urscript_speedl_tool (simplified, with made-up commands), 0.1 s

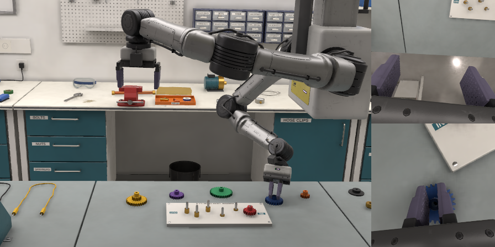R 335 713 1535, -19 75 -64, -96 0 29, 16. L -129 279 1334, 0 100 0, 100 0 -7, 94. Camera 746, 1 29 96, 100 -2 0

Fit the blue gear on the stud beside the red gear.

right: speedl(in_tool([0.033, 0.001, -0.029, 0.00, 0.00, 0.00]), a=5)
right: rq_move(255)
left: speedl(in_tool([0.000, 0.000, 0.000, 0.00, 0.00, 0.00]), a=5)
left: rq_move(0)
